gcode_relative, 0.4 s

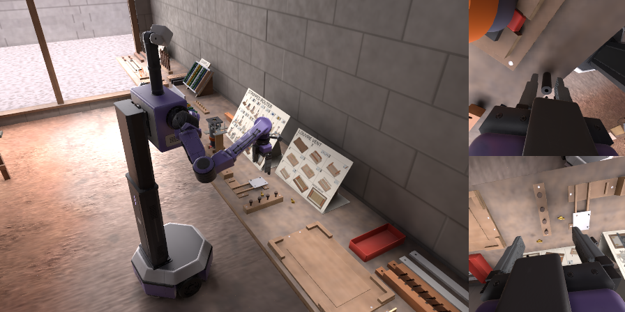R 328 -501 252, -1 0 -100, 11 99 0, 94. L 322 170 36, 0 0 -100, -92 -38 0, 34. Base. Camera -543 -1534 1131, 48 70 -52, 82 -57 -1

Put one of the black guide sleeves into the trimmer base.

T2 G91 G1 X0.1 Y-0.2 Z11.7 A0.0 B0.0 C0.0 S0.0
